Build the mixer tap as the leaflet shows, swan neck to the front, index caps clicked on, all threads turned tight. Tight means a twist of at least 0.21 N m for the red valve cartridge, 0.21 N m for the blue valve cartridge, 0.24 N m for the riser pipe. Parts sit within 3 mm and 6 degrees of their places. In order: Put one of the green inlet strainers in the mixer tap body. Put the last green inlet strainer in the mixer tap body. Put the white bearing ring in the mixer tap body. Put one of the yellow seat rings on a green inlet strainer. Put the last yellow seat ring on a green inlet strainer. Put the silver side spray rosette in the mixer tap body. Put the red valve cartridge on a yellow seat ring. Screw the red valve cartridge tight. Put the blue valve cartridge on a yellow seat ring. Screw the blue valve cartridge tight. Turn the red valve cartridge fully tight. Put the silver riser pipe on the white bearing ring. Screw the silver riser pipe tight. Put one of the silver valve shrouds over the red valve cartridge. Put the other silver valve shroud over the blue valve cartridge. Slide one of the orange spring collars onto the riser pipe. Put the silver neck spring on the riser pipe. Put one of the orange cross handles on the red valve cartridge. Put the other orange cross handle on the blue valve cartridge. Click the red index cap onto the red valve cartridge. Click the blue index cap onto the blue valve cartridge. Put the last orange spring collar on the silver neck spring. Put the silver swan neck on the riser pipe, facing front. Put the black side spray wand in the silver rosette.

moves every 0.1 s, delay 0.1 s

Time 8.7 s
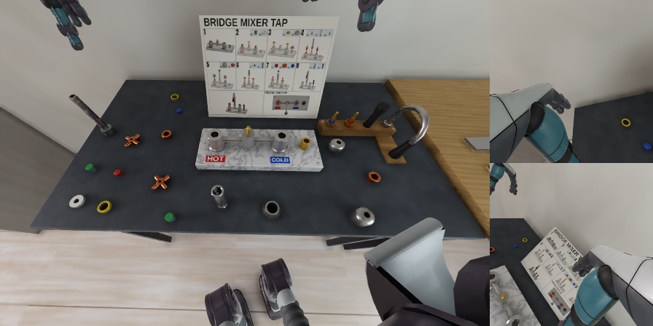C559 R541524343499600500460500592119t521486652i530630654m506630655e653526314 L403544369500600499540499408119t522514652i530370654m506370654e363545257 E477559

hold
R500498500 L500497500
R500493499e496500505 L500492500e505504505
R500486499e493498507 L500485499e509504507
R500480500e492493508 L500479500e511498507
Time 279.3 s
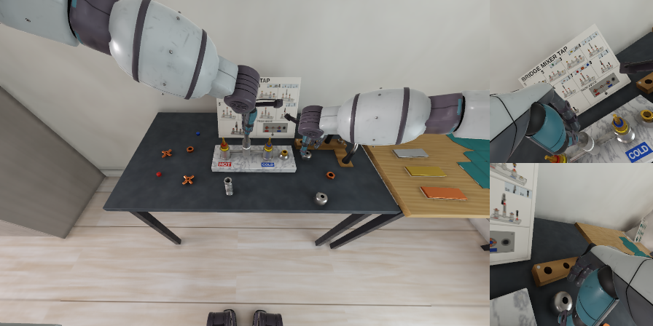C551 R578639385501600502577498564060t521518653i534598654m509599655e641537304 L505608379498600500493500400003t520452653i533435653m507424653e409498321 E501552

L502498505500540498500e477497488
L503498505501536499500e488492491
L503498505501523499500
L504498505500509498500i497510495m501511495
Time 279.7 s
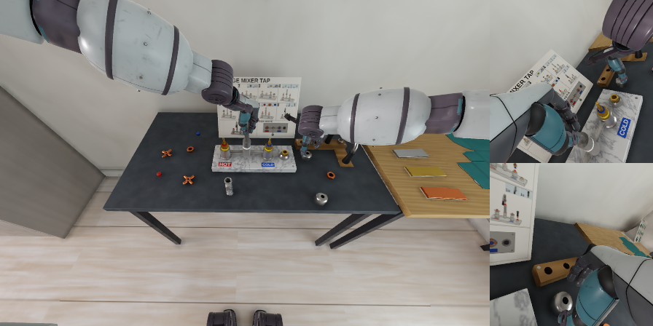C551 R578639385501600502577498564060t521518653i534598654m509599655e641537304 L505608379498600500442499419003t521453653i533436653m507425653e400497316 E501552

hold
hold
L505498504501509499500e510486499
L505498504501516500500e513480498
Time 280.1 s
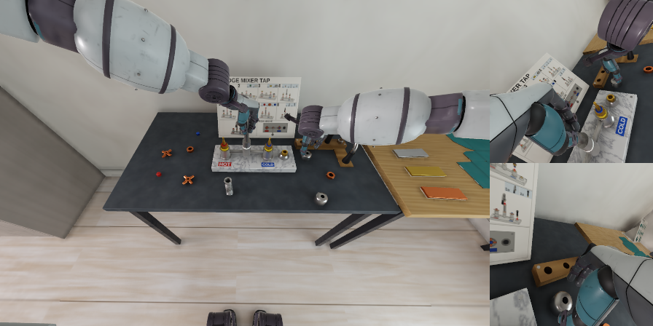C551 R578639385501600502577498564060t521518653i534598654m509599655e641537304 L505608379500600500438499421003t520454653i533436653m508425653e399496315 E501552

L505498505500519500500e506493500
L505497505500520499500e488519502
L505497505501521498500e473543503
L505497505501522498500e470557504
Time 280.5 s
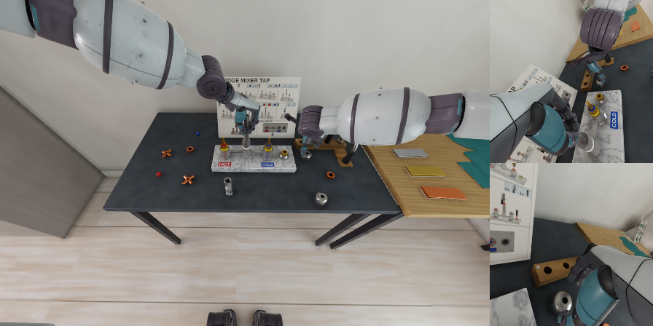C551 R577639385501600502577498564060t521518653i534598654m509599655e641537304 L504608379499600500419499441003t521454653i533436653m508425653e399495315 E501552

L505497505500522499500e477554504
L506497505500519499500
L506497504500512499500
hold
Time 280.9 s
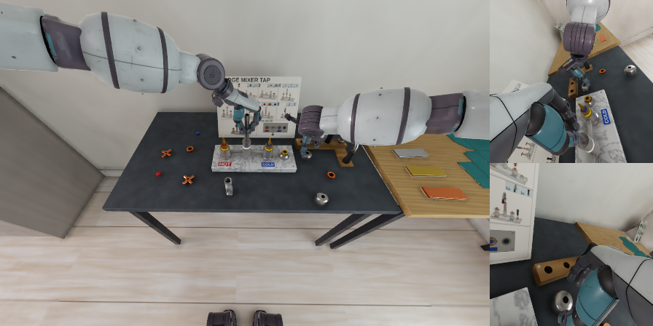C551 R578638385501600502577498564060t521518653i534598654m509599655e641537304 L504608378499600500406499466004t523455653i533435653m508426653e390514315 E501552

hold
L506497504501513499500
L506497504501527499500
L505498505500534499500e510538511
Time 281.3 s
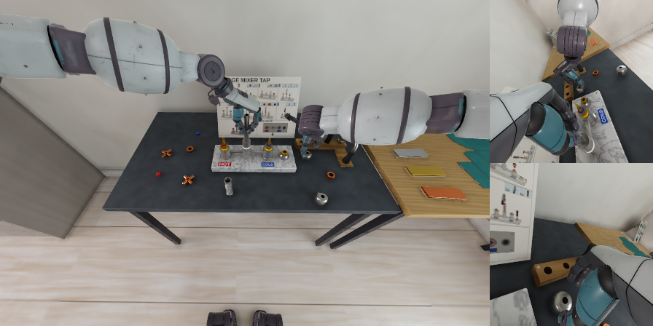C551 R578638385501600502577498564060t521518653i534598654m509599655e641537304 L504608379499600500402499479004t524455653i533435653m508426653e389519316 E501552

L505498504500537499500e519532514
L506498503500529499500e519520512
L506498503500515499500
hold
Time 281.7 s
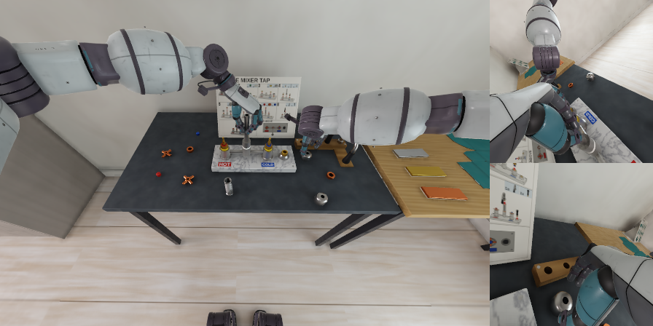C551 R578639385501600501577498564060t521518653i534598654m509599655e641537304 L504608379500600500402500520004t529454653i533433653m508428652e393532320 E501552

hold
Lt498470488m500507497
Lt498485495i499506498m500503499
Lt499500500i500499500m499500500
Lt499501500m500499500
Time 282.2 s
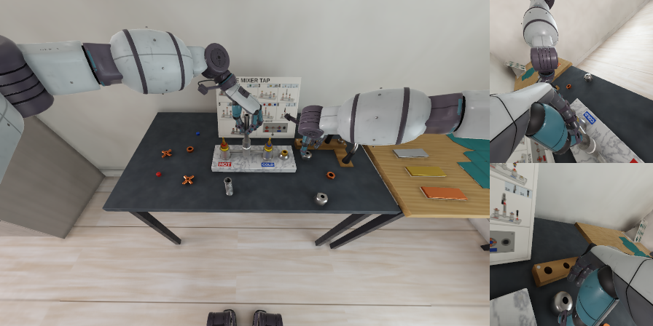C551 R578639385501600502577498564060t521518653i534598654m509599655e641537304 L504608379500600500403500524004t530455654i533433654m509428652e395533321 E501552

hold
Lt498499499i500499500m500498500
Lt498498499i500499500m500497500
Lt496502499i500493500m500494501
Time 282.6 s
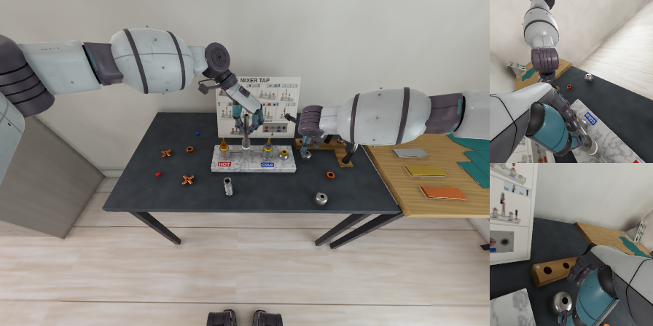C551 R577639385501600502577498564060t521518653i534598654m509599655e641537304 L505608379500600500403500524011t532460654i533431654m508427652e395533321 E501552

Lt492505498i500488500m501491501
Lt489505499m501493502
Lt488502499i500496501m500497502
L501500500500490500500t491504499i500497501m500496501
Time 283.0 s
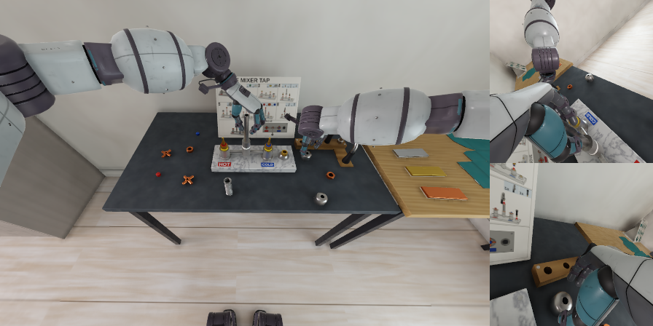C551 R577639385501600502577498564060t521518653i534598654m509599655e641537304 L505608380500600500403500524026t523465653i533420654m509418653e395533321 E501552

L500500500500474500500t494504499i500497501e484483490
L499499499500464500500t497504499
L500498499500466499500t503501501m500500501e487464488
L500499499500472499500t505499501
